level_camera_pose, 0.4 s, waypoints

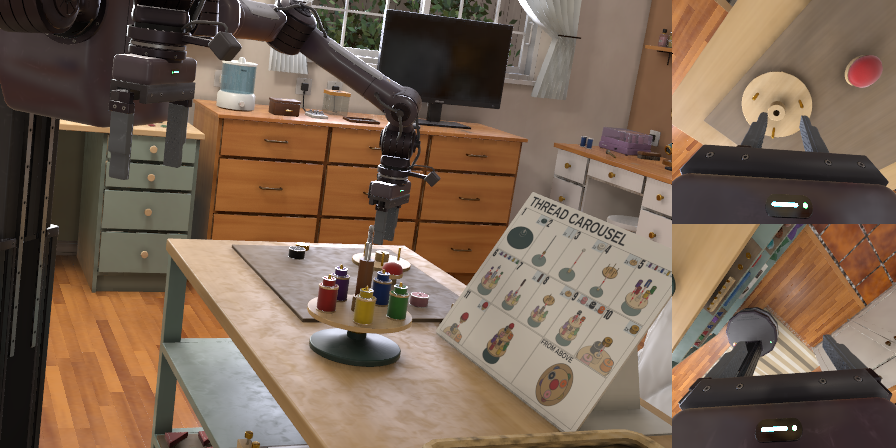R -192 203 1108, -1 100 0, -33 0 -94, 110. L 163 470 2035, -1 100 0, -45 0 -89, 46. Base. Camera 542, 3 22 98, 99 -13 0
R452551527499600500467500406110 L541617759499600500455500411046 B500500500

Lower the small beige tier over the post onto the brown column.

R452551527500600500467500406110 L541618762499600500454500411046
